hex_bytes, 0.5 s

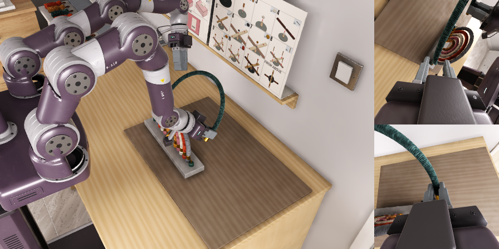R 78 802 842, 62 68 38, 54 -3 -84, 15. L -23 727 1119, 5 81 -59, -45 -51 -73, 36. Base. Camera 973, 0 67 74, 100 0 0

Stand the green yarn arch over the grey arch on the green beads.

7FC801802800800800FFF7FF7ED8A680A7FB8259D9800800800
